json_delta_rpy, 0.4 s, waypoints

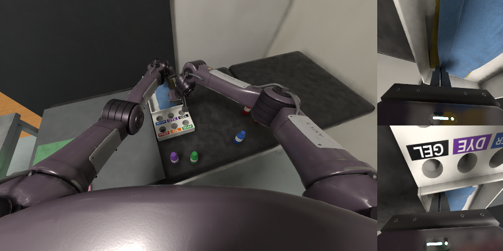R 625 71 42, 32 25 -92, -32 94 14, 3. L 806 139 40, 53 0 -85, -33 92 -21, 3. Base. Camera 125 1 617, 52 1 -85, 1 -100 0

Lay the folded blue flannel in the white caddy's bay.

{"right": {"position": {"x": 0.4, "y": 1.4, "z": -0.4}, "rotation": {"roll": 0.0, "pitch": 0.0, "yaw": -0.1}, "grip": 0.04}, "left": {"position": {"x": 0.0, "y": -0.1, "z": -1.1}, "rotation": {"roll": 0.0, "pitch": 0.0, "yaw": -0.1}, "grip": 0.05}, "base": {"forward": 0.0, "left": -0.1, "turn_left": 0.0}}
